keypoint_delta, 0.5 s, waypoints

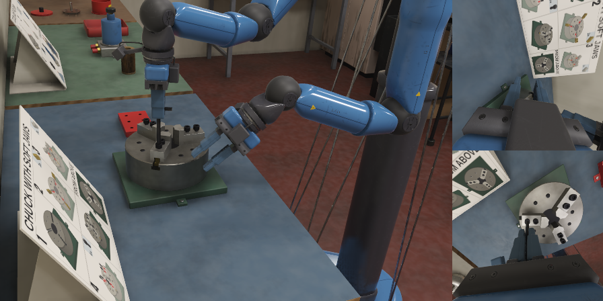R -128 464 1000, 0 100 0, -3 0 100, 7. L -19 519 889, -74 64 -23, -68 -72 16, 30. Base. Camera 685, 3 49 87, 100 -6 0

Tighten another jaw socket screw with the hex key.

R500504500499501507500501492 B500500500
